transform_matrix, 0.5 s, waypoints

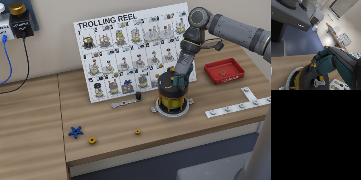R 447 74 962, 0 0 -100, -62 78 1, 11, tips 13 27 104, 20 51 105, 5 51 104. Base. Camera -220 350 1658, 70 -13 -70, -23 -97 -6
matrix: -0.784 -0.621 -0.004 0.447 -0.621 0.784 0.003 0.074 0.001 0.005 -1.000 0.962; gripper: 0.011; thumb: 0.013 0.027 0.104; index: 0.020 0.051 0.105; middle: 0.005 0.051 0.104
base: 0.000 0.000 0.000

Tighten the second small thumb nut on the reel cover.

matrix: -0.922 0.387 -0.003 0.447 0.387 0.922 0.002 0.075 0.004 0.001 -1.000 0.963; gripper: 0.000; thumb: 0.014 0.042 0.099; index: 0.019 0.042 0.103; middle: 0.005 0.044 0.102
